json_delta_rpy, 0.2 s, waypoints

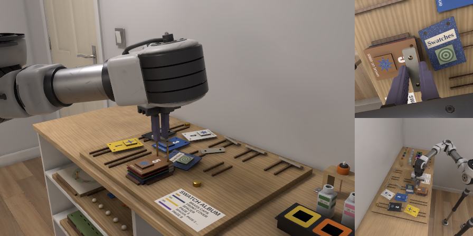R 616 -2 119, 0 0 -100, 100 -1 0, 17. Base. Camera 127 -674 448, 60 73 -32, 77 -64 -2

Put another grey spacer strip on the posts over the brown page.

{"arm": {"position": {"x": 0.1, "y": -0.2, "z": -2.0}, "rotation": {"roll": 0.0, "pitch": 0.0, "yaw": 0.1}, "grip": 0.00}, "base": {"forward": 0.0, "left": -0.2, "turn_left": 0.0}}
